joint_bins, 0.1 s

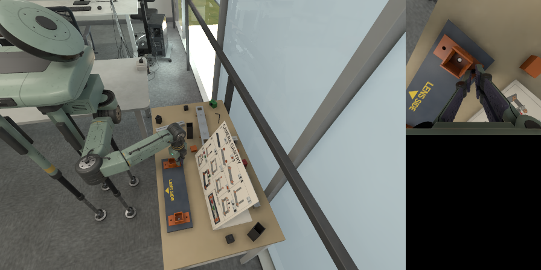R joints 93 96 -86 122 97 -90 77, 574 -210 39, 0 0 -100, 73 68 0, 8. Torso joints 620. Base. Camera 587 -794 939, 12 64 -76, 99 -14 4

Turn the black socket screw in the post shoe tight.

127 125 129 128 126 125 92 48 128 128 128 128
